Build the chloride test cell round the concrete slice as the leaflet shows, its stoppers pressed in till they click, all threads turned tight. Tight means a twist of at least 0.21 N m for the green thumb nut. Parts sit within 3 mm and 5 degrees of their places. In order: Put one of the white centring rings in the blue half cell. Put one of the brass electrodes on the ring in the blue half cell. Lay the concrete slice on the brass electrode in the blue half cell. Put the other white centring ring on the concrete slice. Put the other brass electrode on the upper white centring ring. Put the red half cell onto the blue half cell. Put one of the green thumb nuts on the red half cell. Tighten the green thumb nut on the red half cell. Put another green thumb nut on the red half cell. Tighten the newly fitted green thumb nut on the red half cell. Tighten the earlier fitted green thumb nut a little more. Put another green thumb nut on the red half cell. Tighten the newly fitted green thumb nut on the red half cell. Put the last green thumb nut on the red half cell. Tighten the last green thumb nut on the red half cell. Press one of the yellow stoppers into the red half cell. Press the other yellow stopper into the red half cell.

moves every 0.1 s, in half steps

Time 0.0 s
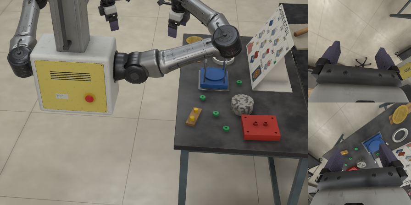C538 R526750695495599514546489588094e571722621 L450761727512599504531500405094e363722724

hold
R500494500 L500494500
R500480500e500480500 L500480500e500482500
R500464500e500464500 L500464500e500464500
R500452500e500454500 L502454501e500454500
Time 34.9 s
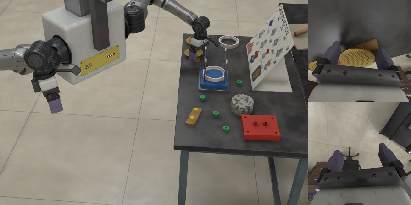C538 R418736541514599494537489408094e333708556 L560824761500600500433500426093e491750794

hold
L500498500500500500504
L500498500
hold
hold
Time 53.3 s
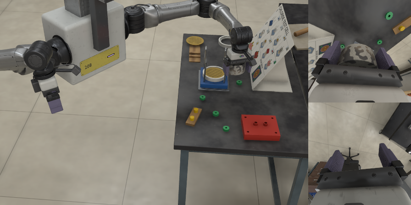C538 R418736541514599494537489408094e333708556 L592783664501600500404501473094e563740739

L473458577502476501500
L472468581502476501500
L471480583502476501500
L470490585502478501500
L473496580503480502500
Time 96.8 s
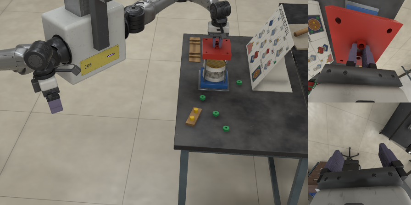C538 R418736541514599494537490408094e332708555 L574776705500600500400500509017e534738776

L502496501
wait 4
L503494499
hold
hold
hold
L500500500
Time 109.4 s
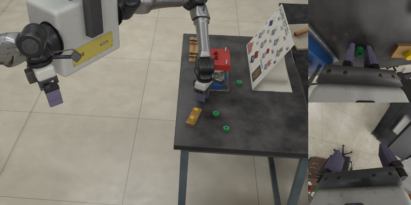C538 R426703509514599496545490411094e340675515 L558827669500600500449500414027e546725727

L500470500500498500500
L501446503500494500500
L501426505500488500500
L501412510500480500500
L502408513502470501500
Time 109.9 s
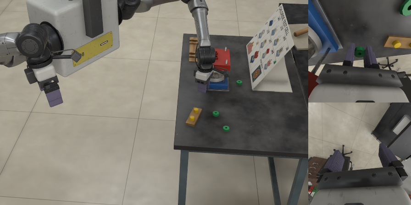C538 R426703509514599496545490411094e340675515 L558811669501600500457500410026e542718734

L501408517501464503500
L504414521499462502500
L503424530500462500500
L503434537500462500500
L505444545500462500500e453474539
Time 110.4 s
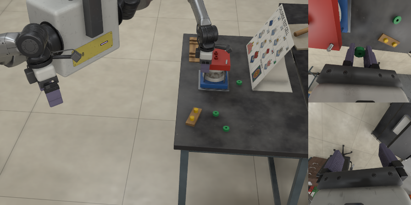C538 R426703509514599496545489411094e340675515 L559789676500600500491500400026e531707745

L508454554500462500500e450482540
L506464564500462500500e446480535
L508476572500462500500
L509488582502462501500
L511492586500462500500
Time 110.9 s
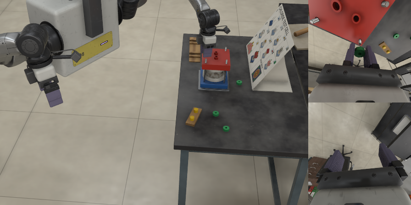C538 R426703509514599496545490411094e340675515 L561780695500600500527500404026e517701755

L511498591500464500500
L510500592502464501500
L509504587500466500500e457490516
L509510575501470498500e467496513
L505516550501480498500e481500508
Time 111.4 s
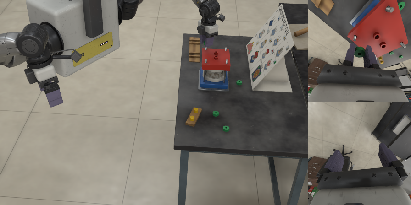C538 R426703509514599496545490411094e340675515 L563781718500600500556500417026e504697760

L503520525500490500500
L502514508500496500500
hold
hold
hold
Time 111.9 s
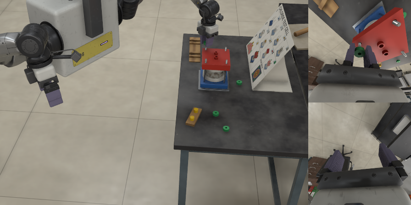C538 R426703509514599496545490411094e340675515 L564784721500600500560500420026e504697761

L500506500
L498512499
L499514497
L501512498
hold
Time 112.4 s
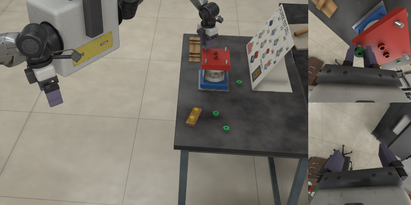C538 R426703509514599496545490411094e340675515 L564786721500600500560500420026e506698760

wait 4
L499500502
hold
hold
hold
L500506500
L500512500
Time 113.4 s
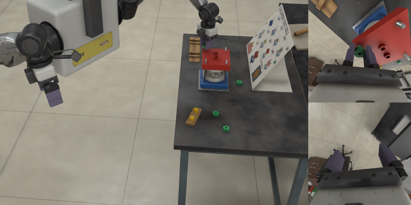C538 R426703509514599496545489411094e340675515 L563787721500600500560500420026e506698760

L500514500
L500512500500504500500
L500508500500528500500
L499504502500556500500
L499500502500584500500e500500500
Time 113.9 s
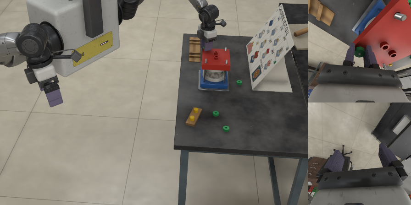C538 R426703508514599496545489411094e340675515 L564789721500600500535500406026e507698759

L499500502500602500500
L499500502500610500500e500500500
L499500502500612500500
L499502502500610500500
L499502502500610500500e500498500
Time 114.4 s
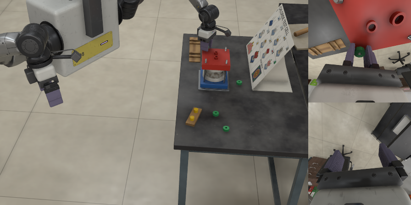C538 R426703508514599496545489411094e340675515 L564789721500600500438500421026e508697759

L499502502500612500500
L499502502500612500500
L499502502500612500500e500498500
L499502502500612500500
L499502502500610500500
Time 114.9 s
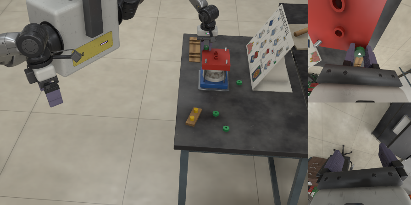C538 R426703508514599496545489411094e340675515 L563790721500600500401500514026e508697759

L501502503500610500500e500498500
L501502503500612500500
L501502503500612500500
L501502503500612500500e500500500
L501502503500610500500
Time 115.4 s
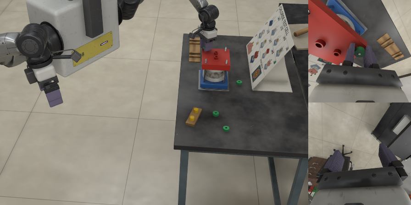C538 R426703508514599496545489411094e340675515 L563790721500600500463500593026e509696759

L501502503500610500500
L501502503500608500500e500498500
L502502501500594500500
L502502501500572500500
L502502501500540500500
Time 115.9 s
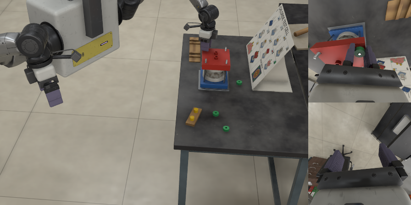C538 R426703509514599496545489411094e340675515 L563790721500600500543500590026e509695758

L502502501500514500500
hold
hold
L500502500500500500510
L500502500500500500507
hold
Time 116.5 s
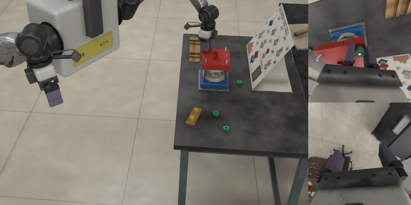C538 R426703509514599496545489411094e340675515 L563790721500600501546500589026e509695758

hold
hold
hold
L502498501500480500500
L500498500500446500500e496502502
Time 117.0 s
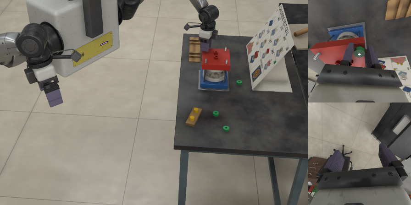C538 R426703509514599496545489411094e340675515 L564790721500600500536500593033e509695758

L500500500500416500500
L500502500500398500500e495504504
L500500500500392500500
L500500500500390500500
L500500500500388500500e496506502
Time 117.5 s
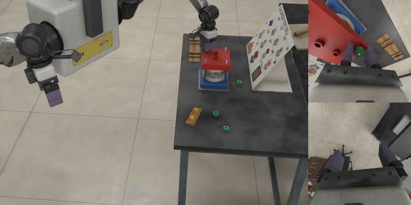C538 R426703509514599496545490411094e340675515 L563790721499600500443500582033e509696758

L500500500500388500500
L500500500501388498500
L500500500501390498500
L500500500500390500500e496506502
L500500500500388500500
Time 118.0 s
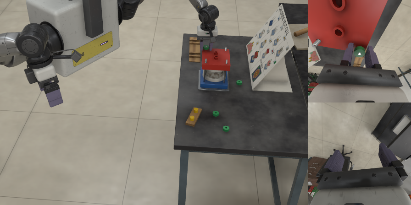C538 R426703509514599496545490411094e340675515 L563790721500600500400500492033e508697759

L500500500500388500500
L500500500500390500500e496504502
L500500500500390500500
L500500500500388500500
L500500500500388500500e496504502
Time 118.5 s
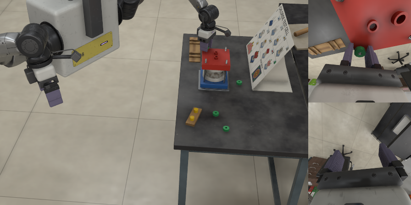C538 R426703509514599496545489411094e340675515 L563790721500600500457500410033e508697759

L500500500500390500500
L500500500500390500500
L500500500500388500500e500504500
L500500500500388500500
L500500500500390500500e496506502
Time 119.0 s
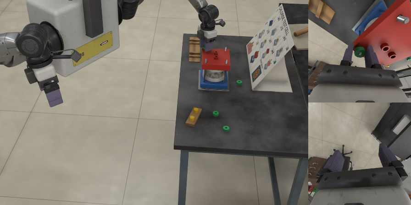C538 R426703509514599496545489411094e340675515 L563790721500600500556500417033e507698759

L500500500502390501500
L500500500502388501500e496506502
L500500500500388500500
L500500500500390500500
L500500500500394500500e496504502
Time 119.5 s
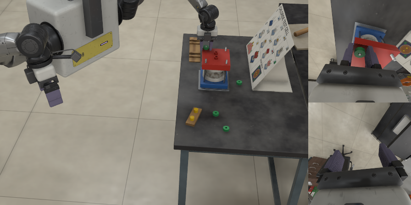C538 R426703509514599496545490411094e340675515 L563790721500600500600500506033e507699760

L501500498500404500500
L500500500500430500500
L500500500500468500500
L500500500500492500500
hold
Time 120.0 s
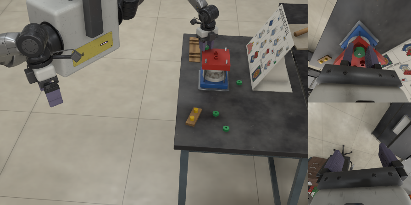C538 R426703509514599496545489411094e340675515 L563790721500600500589500546033e506700760

L500500500500500500483
hold
hold
hold
hold
hold
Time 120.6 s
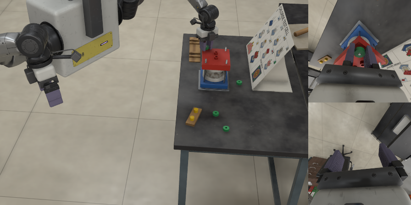C538 R426703509514599496545490411094e340675515 L563790721500600500589500546027e506700760

L500500500500520500500
L500500500500554500500e500502500
L500500500500584500500
L500500500500602500500
L500500500500608500500e500498500
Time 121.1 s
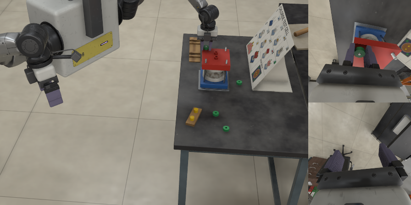C538 R426703509514599496545489411094e340675515 L564790721500600500600500491027e507699760

L500500500500610500500
L500500500500612500500
L498500499500612500500e500498500
L498500499500612500500
L497500501500612500500
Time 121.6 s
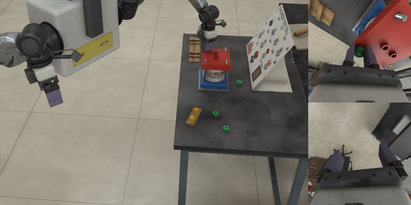C538 R426703509514599496545489411094e340675515 L564790721500600500533500406027e507698759

L497500501500610500500e500496500
L497500501500610500500
L497500501500612500500
L499500502500612500500e500498500
L499500502500610500500
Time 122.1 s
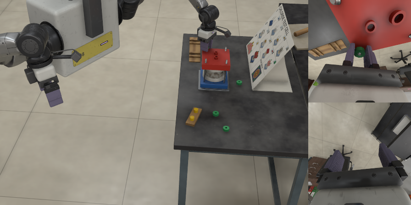C538 R426703508514599496545489411094e340675515 L564790721500600500435500424027e508697759

L499500502500610500500e500500500
L498500503500612500500
L498500503500612500500
L498500503500610500500e501500498
L499500502500610500500
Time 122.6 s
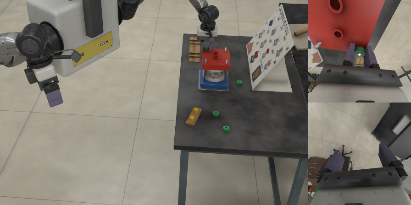C538 R426704508514599496545490411094e340675515 L563790721500600500402500517027e508696759

L501500503500612500500
L501500503500612500500e500500500
L501500503500612500500
L501500503500610500500
L501500503500610500500e504498498
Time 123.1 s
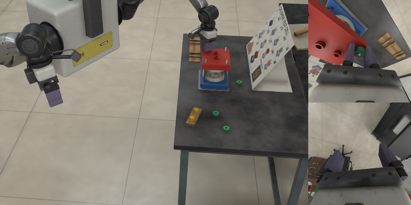C538 R426703508514599496545489411094e340675515 L563790721500600500465500594027e509696758

L501500503500612500500
L501500503500606500500e500500500
L502500501500596500500
L502500501500570500500
L502500501500534500500
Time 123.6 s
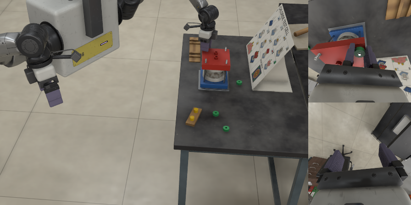C538 R426703509514599496545490411094e340675515 L563790721500600500545500589027e509695758

hold
hold
L502500501500498500510
L502500501500498500507
hold
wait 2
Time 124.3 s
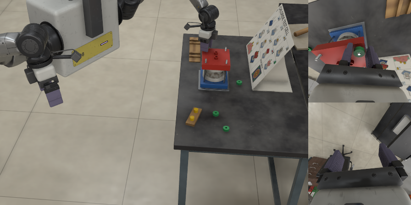C538 R426703509514599496545490411094e340675515 L564790721500600500546500589034e509695758

hold
L498502499500494500500
L498500499500464500500
L500500500500430500500e496504502
L500500500500406500500
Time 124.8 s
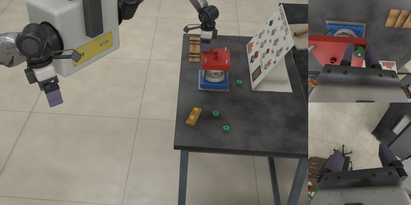C538 R426703509514599496545489411094e340675515 L563790721500600500520500598034e509695758

L500500500500394500500
L500500500500390500500e496504502
L500500500500390500500
L500500500500388500500
L500500500500388500500e500504500
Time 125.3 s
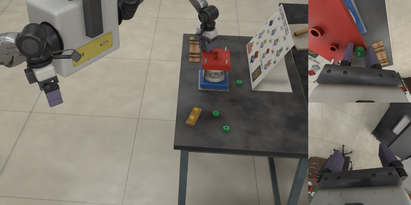C538 R426703509514599496545489411094e340675515 L563790721500600500420500560034e509696758

L500500500500390500500
L500500500500390500500e496506502
L500500500500388500500
L500500500500388500500
L500500500500390500500e496504502
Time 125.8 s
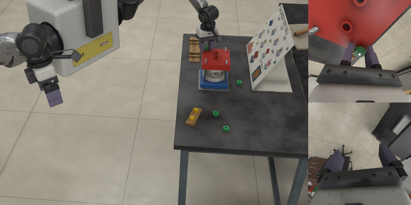C538 R426703509514599496545489411094e340675516 L563790721500600500408500462034e508696759

L500500500500390500500
L500500500500388500500
L500500500500388500500e496504502
L500500500500390500500
L500500500500390500500
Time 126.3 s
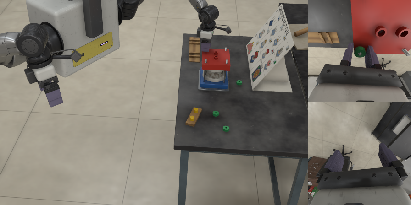C538 R426703509514599496545489411094e340675516 L563790721500600500486500401034e508698759

L500500500500388500500e500506500
L500500500500388500500
L500500500500388500500e496508502
L500500500502390501500
L500500500500390500500
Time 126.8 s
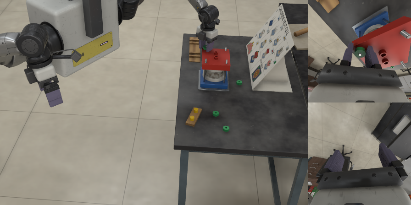C538 R426703509514599496545489411094e340675515 L563790721500600500578500438034e507699760

L500500500500390500500e496504502
L500500500500388500500
L500500500500390500500
L500500500500398500500e500506500
L501500498500414500500
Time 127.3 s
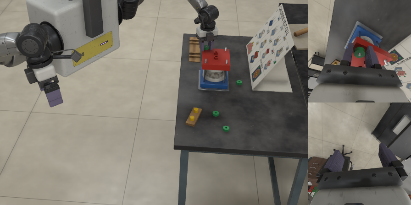C538 R426703509514599496545489411094e340675515 L563790721500600500595500532034e507700760

L500500500500450500500
L500500500500482500500
hold
L500500500500500500483
hold
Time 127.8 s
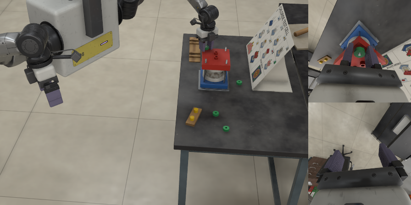C538 R426703509514599496545490411094e340675515 L563790721500600500589500546034e507700760

hold
hold
hold
hold
L500500500500506500500
L500500500500536500500
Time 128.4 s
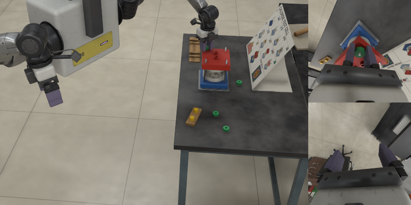C538 R426703509514599496545489411094e340675515 L563790721500600500591500541027e507700760

L500500500500572500500e500502500
L500500500500594500500
L500500500500606500500
L500500500500610500500e500498500
L500500500500610500500
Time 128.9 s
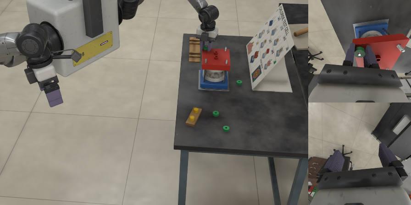C538 R426703509514599496545489411094e340675515 L564790721500600500588500452027e507699760

L500500500500612500500
L499500502500612500500e500498500
L499500502500610500500
L499500502500610500500
L499500502500612500500e504496498
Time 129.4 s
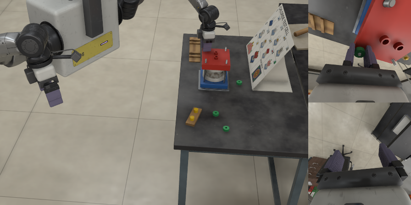C538 R426703508514599496545489411094e340675515 L564790721500600500503500400027e508698759

L499500502500612500500
L499500502500610500500e500500500
L499500502500612500500
L499500502500612500500
L499500502500610500500e500498500
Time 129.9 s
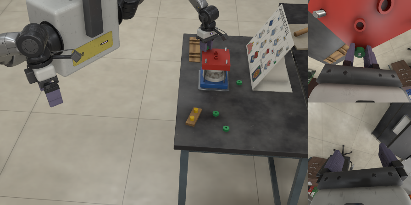C538 R426703508514599496545489411094e340675515 L564790721500600500415500447027e509697759

L499500502500610500500
L499500502500612500500
L499500502500612500500e500498500
L499500502500612500500
L501500503500612500500
